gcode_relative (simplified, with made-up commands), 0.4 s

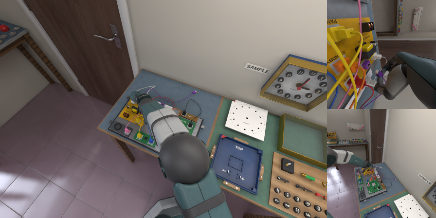R -40 758 47, 43 54 -72, -78 63 1, 3, tips 17 34 106, 18 59 108, 7 45 62. Base. Head 77 58. Camera -45 240 742, 11 51 -85, 98 -22 0

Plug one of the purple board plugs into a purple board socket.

G91 G1 X-1.1 Y0.8 Z-21.3 A0.0 B0.0 C0.0 S0.1
M100 (thumb) -0.3 -1.2 0.3
M100 (index) 0.0 -0.5 0.9
